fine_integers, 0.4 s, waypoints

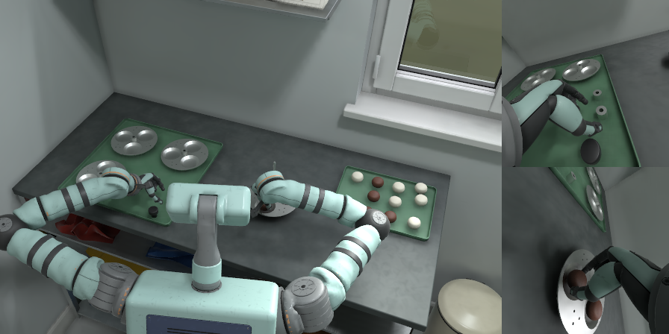R 553 -93 41, 18 -23 -96, 80 60 0, 19, tips 13 17 104, 12 60 105, 5 38 55. L 540 226 54, 7 -48 -88, -99 -13 -1, 27, tips 13 -12 105, 12 -66 106, 5 -37 62. Base. Camera -476 -177 1155, 73 9 -68, 12 -99 0
55337,-9308,4103,12769,25701,-1897,1928,1282,1675,10441,1225,5976,10545,527,3751,5460,53989,22650,5353,20771,-18269,5388,2712,1280,-1184,10453,1236,-6634,10556,519,-3677,6248,0,0,0

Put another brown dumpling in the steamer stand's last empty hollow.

54117,-9476,7438,12649,25755,-1903,3522,1277,547,10443,1221,7228,10550,527,3751,5961,53990,22650,5355,20777,-18275,5383,2712,1217,-1236,10464,1254,-6694,10544,492,-3682,6269,-3,18,0
